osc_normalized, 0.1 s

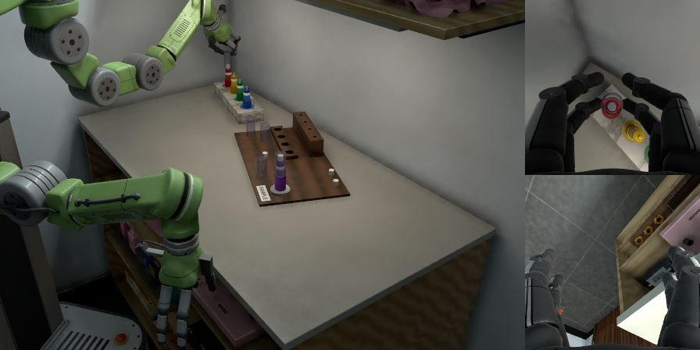R 580 -236 841, 0 0 -100, 0 100 0, 126, tips 18 -74 147, 18 74 147, -18 74 147, -18 -74 147. L 275 872 978, 10 67 -73, 99 -15 0, 20, tips 18 18 146, 18 -18 147, -18 -20 147, -18 20 147. Base. Camera 920 -890 1556, -25 83 -51, 96 28 -1

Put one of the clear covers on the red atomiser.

[0.000, 0.000, 0.000, 0.000, 0.000, 0.000, -1.00, 0.000, 0.000, 0.000, 0.000, 0.000, 0.000, 0.000, 0.000, 0.000, 0.000, 0.000, 0.000, 0.000, 0.000, -0.069, 0.000, 0.000, 0.000, 0.68, 0.000, 0.000, 0.000, 0.000, 0.000, 0.000, 0.000, 0.000, 0.000, 0.000, -0.006, -0.006, 0.000, 0.000, 0.000]
